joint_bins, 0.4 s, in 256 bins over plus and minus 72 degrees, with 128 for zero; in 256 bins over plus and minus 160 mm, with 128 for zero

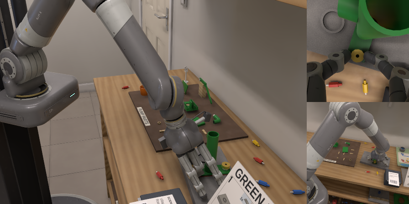R joints 8 35 -2 106 25 36 0, 657 -27 61, 26 23 -94, 68 -73 1, 22, tips 0 -25 175, 30 109 169, 0 20 177, -30 109 170. Torso joints 739. Camera 818 -793 675, -31 83 -46, 94 35 0

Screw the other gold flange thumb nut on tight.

132 131 130 123 123 137 112 38 128 129 128 128 128 128 128 129 129 128 128 128 129
